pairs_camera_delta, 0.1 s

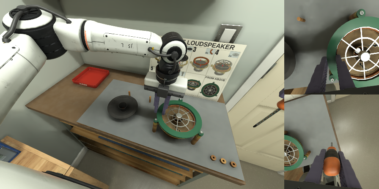R 367 4 256, 0 71 71, 72 49 -49, 29. L 75 66 455, 0 71 71, 95 23 -23, 21. Base. Head 15 45. Camera 476, 0 -71 -71

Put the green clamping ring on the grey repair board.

R: position x=+0 y=+0 z=+0 grip=-10 | L: position x=+0 y=-4 z=-4 grip=-13 | base forward=+0 left=+0 turn_left=+0.0
